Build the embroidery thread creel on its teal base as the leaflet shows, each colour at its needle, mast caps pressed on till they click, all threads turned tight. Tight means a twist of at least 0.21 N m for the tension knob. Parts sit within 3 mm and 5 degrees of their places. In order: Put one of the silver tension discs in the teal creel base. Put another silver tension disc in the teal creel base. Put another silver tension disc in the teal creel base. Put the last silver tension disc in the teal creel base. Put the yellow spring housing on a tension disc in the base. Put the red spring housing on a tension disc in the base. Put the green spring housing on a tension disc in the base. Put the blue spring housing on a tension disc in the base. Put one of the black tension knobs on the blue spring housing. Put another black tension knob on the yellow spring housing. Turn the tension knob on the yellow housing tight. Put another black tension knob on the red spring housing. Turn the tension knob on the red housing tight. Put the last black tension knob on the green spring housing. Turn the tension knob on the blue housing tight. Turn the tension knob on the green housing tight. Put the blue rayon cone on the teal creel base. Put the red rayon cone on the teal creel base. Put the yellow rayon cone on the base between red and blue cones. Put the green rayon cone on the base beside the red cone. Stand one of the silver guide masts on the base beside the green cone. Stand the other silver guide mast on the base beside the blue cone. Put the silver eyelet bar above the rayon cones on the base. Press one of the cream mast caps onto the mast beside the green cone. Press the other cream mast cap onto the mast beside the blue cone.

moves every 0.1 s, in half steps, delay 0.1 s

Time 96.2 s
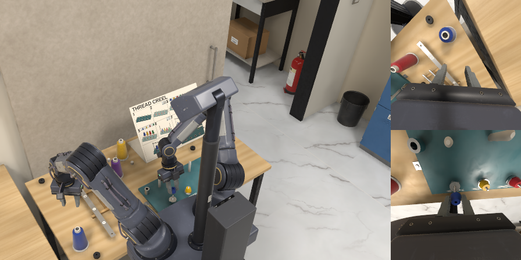C540 R493840544515597481578500562027e535731584 L392818502500600500400500503044e430709455

R501522493
R501528496
R501528499
R501518499
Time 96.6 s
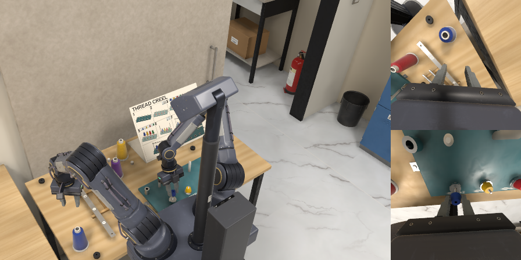C540 R493845544516597480578500562027e532733586 L392818502500600500400500503044e430709455

hold
hold
hold
R501516499
R501532499
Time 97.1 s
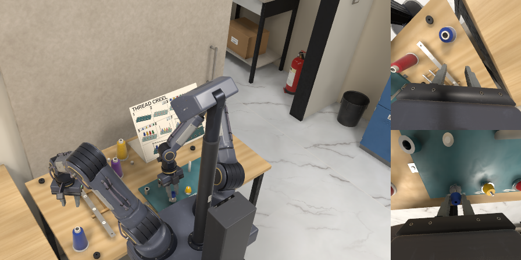C540 R493846544515597481578500562027e530734586 L392818502500600500400500503044e430709455

R500532500
R500522500500500500517
R501510499
hold
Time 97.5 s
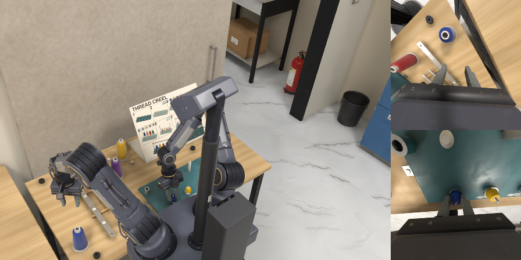C540 R493852544516597480578500562027e526739588 L392818502500600500400500503044e430709455

hold
hold
hold
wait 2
R503474500 L489488517504492501500
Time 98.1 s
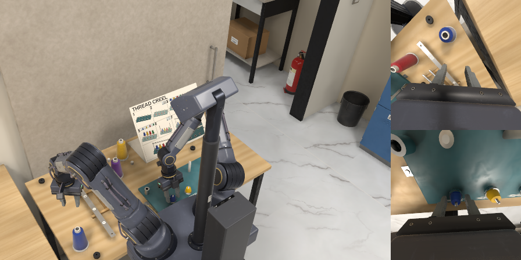C540 R493853544516597480578500562044e526739588 L392818502501600500400501503044e430709455

R501450501501504501500 L471480538507484501511
R501440504503524503500 L451484558510478501500
R504440510503544503500 L437496575513472501500
R509442520504554501500 L430506585516468501500
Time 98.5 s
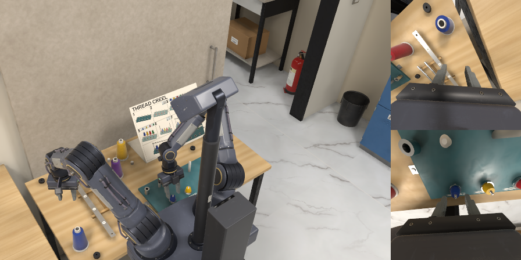C540 R493844544513597480583500556044e533732585 L386816509500600505400500493047e427710459

R513446527504556501500 L428510587516468504500
R517452534504556501500 L427514585516468507500
R520456542506556500500 L427516583516468507500
R522462547506556500500 L428520581516468507500
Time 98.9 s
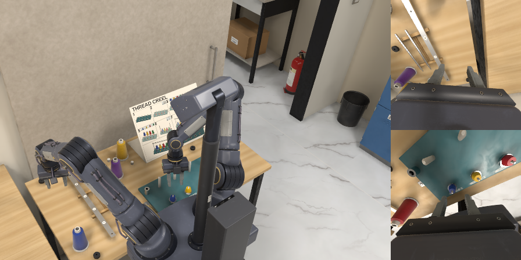C540 R495832550503598480598500518044e548721576 L370818528495599514405500470055e418717471

R523466548506556500500 L428524581516468507500
R524470552507556499500 L428530584514468508500
R524472552506556497500 L430534580513468510500
R526476554506556497500 L430540577513468510500
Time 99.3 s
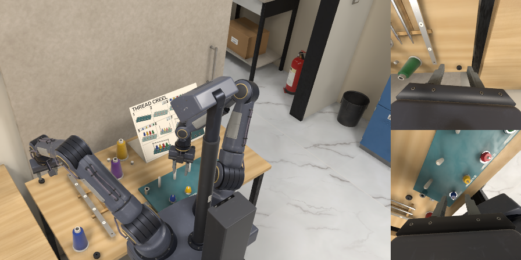C540 R500825561496599485597500476044e559713564 L354823545487597522415500448055e411728484

R527478555506556497500 L431546573514468511500
R529480556506556497500 L437560567513468513500
R529480556504556496500 L448566556510470513500
R530482558504556496500 L466560537509476511500
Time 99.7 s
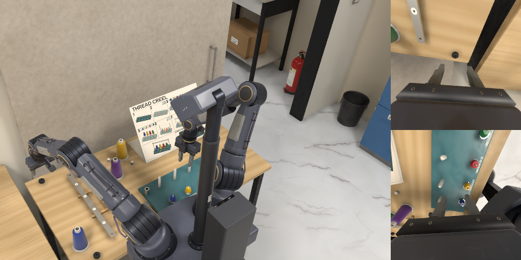C540 R506820574493599492575500434044e565709555 L339836563473593526431500428055e406748502

R530484558504556496500 L483544517507484507500
R531486556504556496500 L493528504504490504500
R530488555503556494500 L496518499501494504500
R530490558503556494500 L499510499
